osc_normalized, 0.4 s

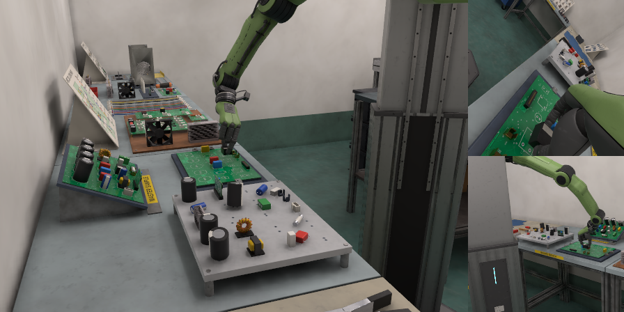R -26 -562 14, 15 -21 -97, 88 48 3, 14, tips 16 28 124, 16 68 125, 6 45 63, -10 43 55. Base. Camera 1171 -284 414, -92 -20 -33, -20 98 -2

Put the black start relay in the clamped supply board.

[0.002, 0.004, 0.000, 0.000, 0.000, 0.000, 0.99, 0.000, 0.000, 0.000, 0.000, 0.000, 0.000, 0.000, 0.000, 0.000, 0.000, 0.000, 0.000, 0.000, 0.000, 0.000]
